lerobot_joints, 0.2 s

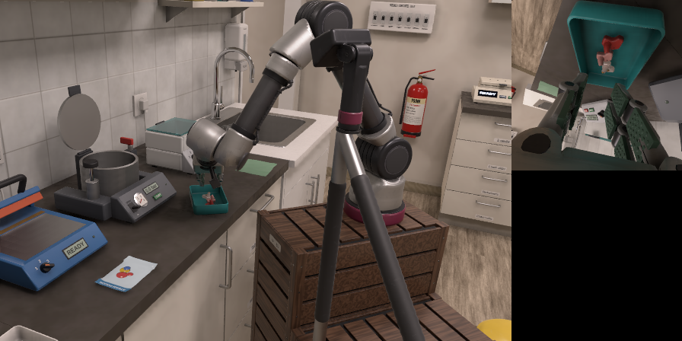R joints -93 29 119 -47 64 148, 447 375 95, 67 -26 -70, 36 93 0, 36. Camera -738 754 598, 85 -38 -36, -39 -92 5
{"j1.pos": -92.8, "j2.pos": 29.3, "j3.pos": 119.1, "j4.pos": -46.9, "j5.pos": 64.0, "j6.pos": 147.8, "grip.pos": 32}

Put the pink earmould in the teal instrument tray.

{"j1.pos": -96.9, "j2.pos": 27.7, "j3.pos": 115.4, "j4.pos": -44.3, "j5.pos": 70.8, "j6.pos": 145.9, "grip.pos": 32}
